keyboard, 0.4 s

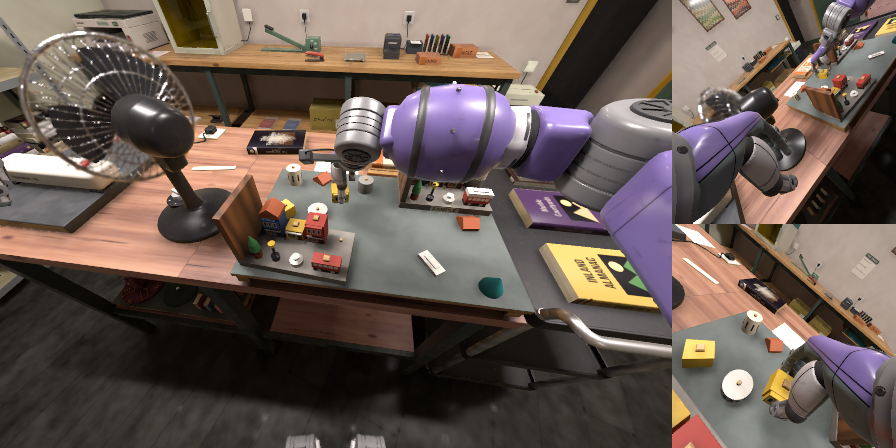R 10 348 412, 0 100 0, -9 0 100, 36, tips 15 21 124, 24 72 125, 6 72 125, -10 40 62. L -431 182 189, 0 100 0, -49 0 -87, 29, tips 15 -24 124, 24 -68 125, 6 -70 125, -10 -40 66. Base. Head 0 49. Camera 465, 0 75 66, 100 0 0

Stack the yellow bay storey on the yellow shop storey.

R> a55 r37 s51 e10 x15 ring 0 1 -4 L> x1
